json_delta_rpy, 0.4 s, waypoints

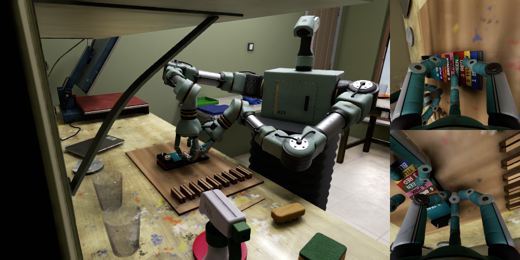R 476 -239 58, 0 0 -100, 97 23 0, 16, tips 0 -17 146, 13 7 145, -14 8 146. L 385 -286 46, 42 -58 -70, -89 -11 -45, 36, tips 0 25 147, 23 -13 146, -23 -14 147. Base. Camera 1116 298 445, -74 -59 -32, -62 78 -1

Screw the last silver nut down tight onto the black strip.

{"right": {"position": {"x": 26.4, "y": -88.1, "z": 27.3}, "rotation": {"roll": -0.1, "pitch": 0.2, "yaw": -21.3}, "grip": 0.01, "thumb": {"thumb_x": 0.0, "thumb_y": 6.9, "thumb_z": -2.8}, "index": {"index_x": -8.5, "index_y": -4.0, "index_z": -3.9}, "middle": {"middle_x": 10.0, "middle_y": -7.0, "middle_z": -5.0}}, "left": {"position": {"x": 1.9, "y": 0.0, "z": -10.6}, "rotation": {"roll": 0.7, "pitch": 0.2, "yaw": 0.2}, "grip": 0.35, "thumb": {"thumb_x": 0.0, "thumb_y": 10.4, "thumb_z": 3.4}, "index": {"index_x": 0.3, "index_y": -0.2, "index_z": 0.1}, "middle": {"middle_x": -11.1, "middle_y": 2.8, "middle_z": 1.9}}, "base": {"forward": 0.1, "left": 0.1, "turn_left": 0.0}}
